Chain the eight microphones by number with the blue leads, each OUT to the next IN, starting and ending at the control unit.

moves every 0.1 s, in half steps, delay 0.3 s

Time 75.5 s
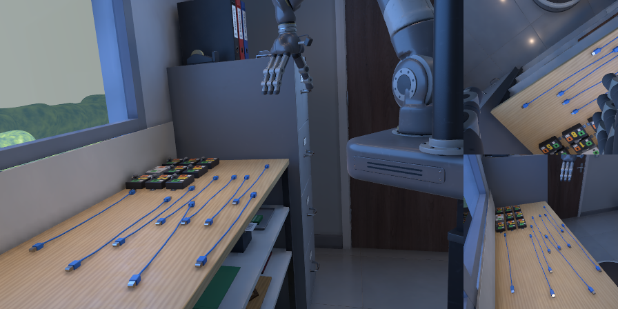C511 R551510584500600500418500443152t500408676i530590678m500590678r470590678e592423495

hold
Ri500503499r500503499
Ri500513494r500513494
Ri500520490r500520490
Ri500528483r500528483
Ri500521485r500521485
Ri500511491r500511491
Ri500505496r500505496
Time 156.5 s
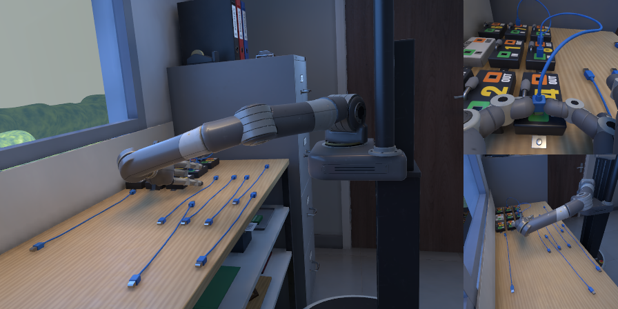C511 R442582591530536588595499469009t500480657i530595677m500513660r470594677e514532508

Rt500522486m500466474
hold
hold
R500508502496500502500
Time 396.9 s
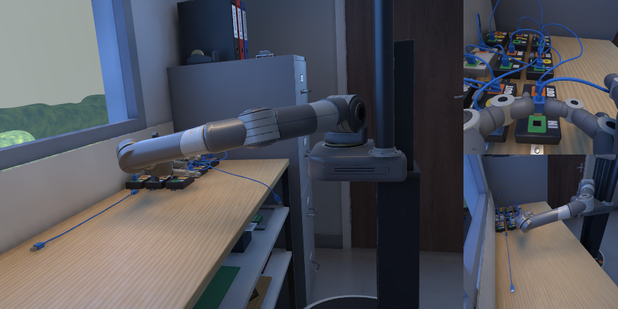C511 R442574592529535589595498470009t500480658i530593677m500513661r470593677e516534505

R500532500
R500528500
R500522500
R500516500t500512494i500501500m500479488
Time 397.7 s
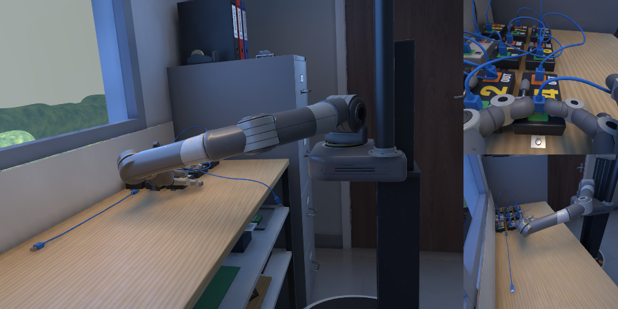C511 R442583591530535589595498469009t500480657i530594676m500513660r470594676e515538506

Rt500522486m500465473
hold
hold
R500500500
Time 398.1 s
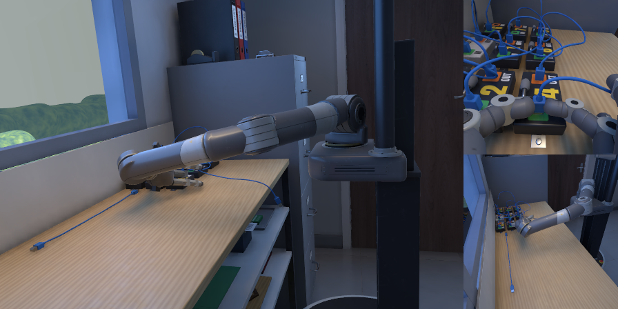C511 R442583591530535589595498469009t500481657i530595676m500513660r470594676e515538506

hold
hold
hold
hold
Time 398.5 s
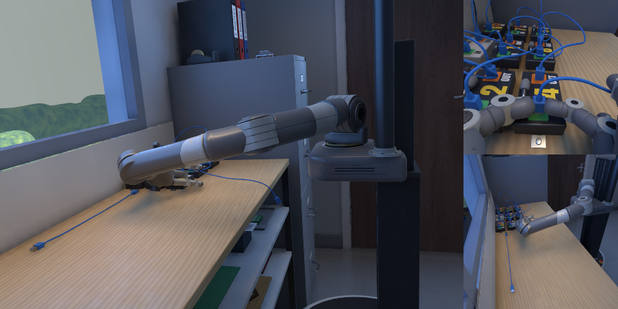C511 R442583591530535589595498469009t500481657i530595676m500513660r470594676e515538506

hold
hold
hold
R500504500
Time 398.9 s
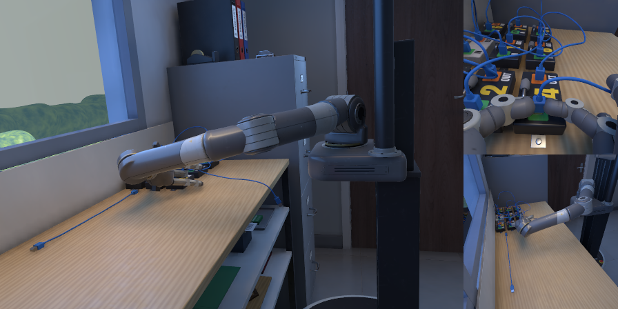C511 R442583591530535589595498469009t500481657i530595676m500513660r470594676e515538506

R500508502498500502500t500519488i500504498m500470478r500505498
R500510502t500508495i500517491m500487491r500516491
R500510500496500500500t500498500i500517491m500504499r500526484
R500510500496500500500t500495501i500519487m500509500r500520487
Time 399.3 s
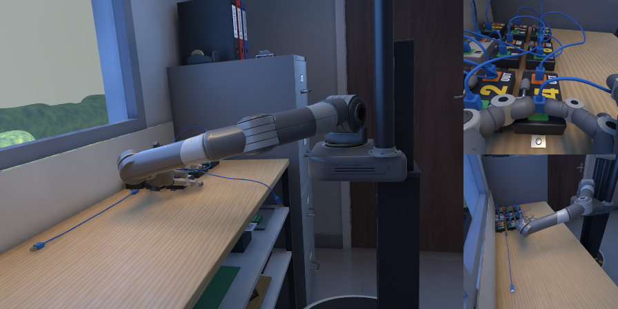C511 R442583591530535589595498469009t500481657i530595676m500513660r470594676e515538506

R500506502496500502500t500494501i500514490m500510500r500514490
R500500502492500503500t500495501i500512490m500508501r500508494
R502496500484500505500t500498500m500502500
R502498502471500508500
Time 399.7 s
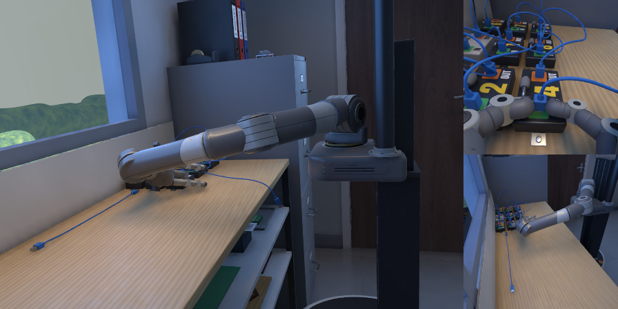C511 R442584591530538588595498469017t500478657i530615665m500519660r470618662e515537506

R502496504459500511500r500501499
R502496506449502513500m500499500r500502498
R502496504443502514500
R502496504443502516500
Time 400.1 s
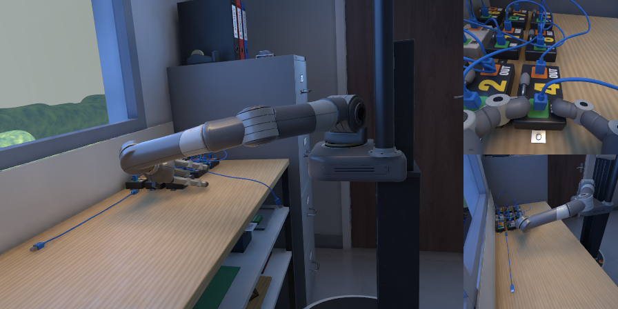C511 R442584591527553580595498469025t500475657i530624657m500523660r470623659e515526506

R502496504443502516500
R502496504441502514500
R502496504441502512500
R502498504447504513500
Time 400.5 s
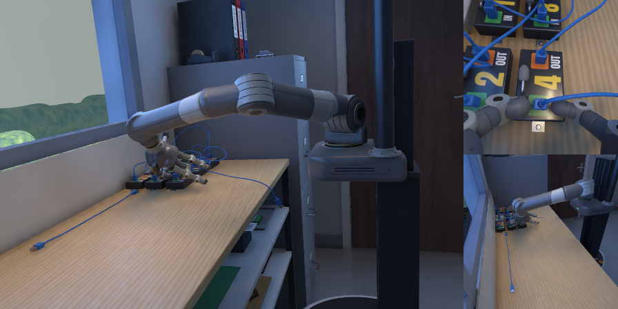C511 R442584592520584551595496469024t500475657i530624657m500522660r470623659e515504515

R500498502453504511500
R500498502465502508500
R500498502478500505500
R502500500488500503500
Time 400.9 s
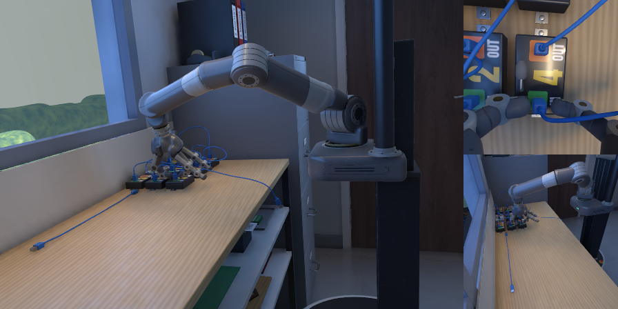C511 R442584591511599512595493469024t500475657i530624657m500522660r470623659e514488532

R500500500
hold
hold
hold
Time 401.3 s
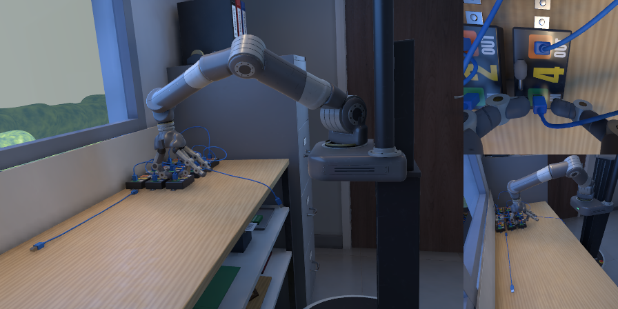C511 R442584591507600497595493470024t500475657i530624657m500522660r470623659e514485538

hold
R500498500
R500496500
hold
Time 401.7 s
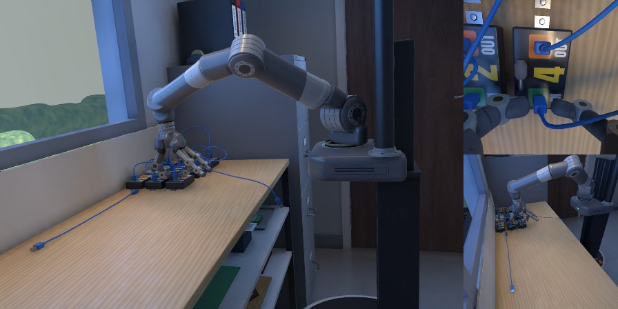C511 R442584591507600497595493470024t500475657i530624657m500522660r470623659e513485538

hold
hold
hold
hold
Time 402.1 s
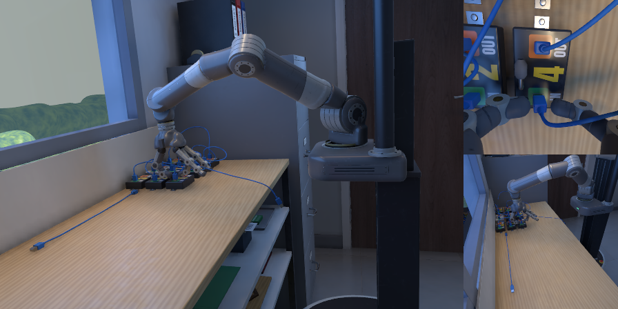C511 R442583591507600497595493470024t500475657i530624657m500522660r470623659e514485538

hold
Rt500505500m500495500r500502498
hold
Rm500495500
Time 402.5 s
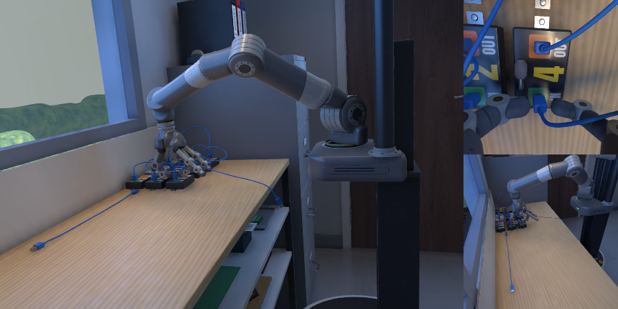C511 R442583591507600498595493470024t500475657i530624657m500522660r470623659e514485538

Rt500503500m500495500
Rt500503500m500495500
Rt500502498i500500501m500494497r500502498
Rt500512493i500496504m500479487r500499500
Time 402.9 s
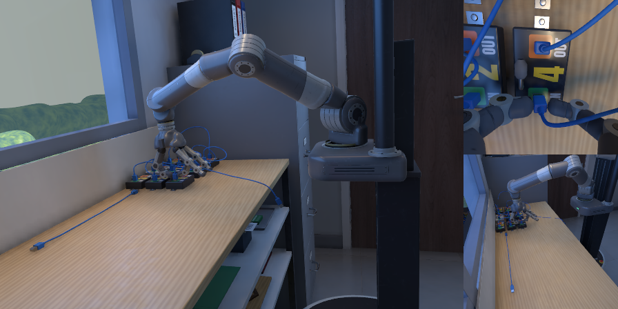C511 R442583591507600498595493470014t500480658i530624657m500517660r470622660e514485538

Rt500521487i500493506m500467476r500496503
R500498500t500524485i500493506m500465473r500493505
R502494500t500524484i500492506m500466473r500494504
R502484502i500492506m500465473r500497502
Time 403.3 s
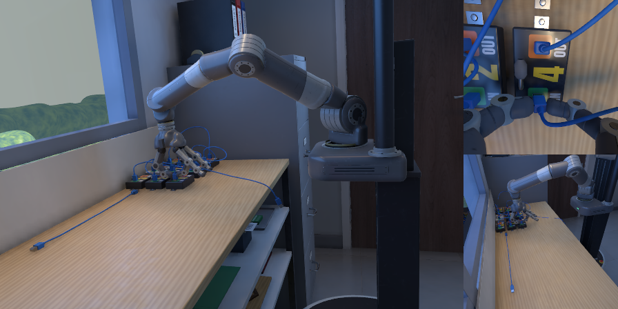C511 R442584591507600498595493470010t500481657i530623659m500514659r470619662e514485538

R502468504t500525484i500492506r500499500
R501452512i500492505
R500442524i500492505
R499442546t500525483i500493504m500464472r500504497
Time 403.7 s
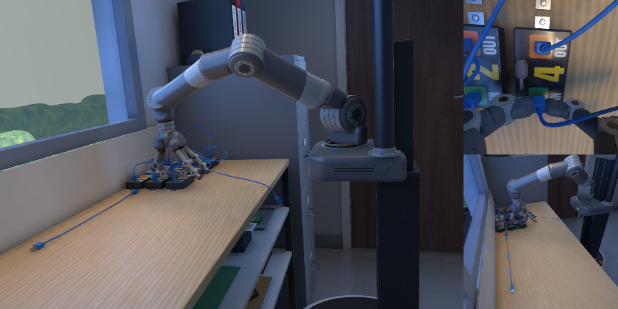C511 R442582591507600498595493470009t500481658i530613666m500514659r470606671e514483538

R502452568500500498500i500493504
R502468588
R502486600498500498500i500495502
R501496606
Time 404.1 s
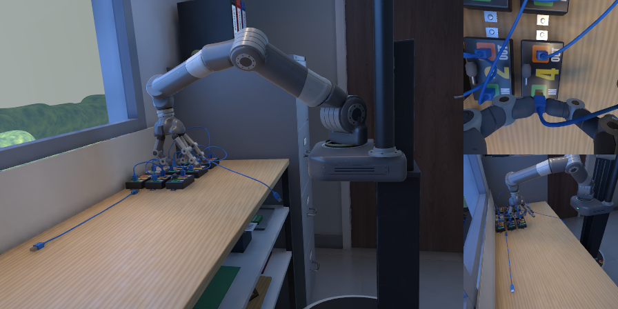C511 R442569599507600498595493470009t500482658i530604672m500514659r470602674e515479545

R501500610i500497501m500463472
R501500608i500496501
R501500608
R501500608500500500500
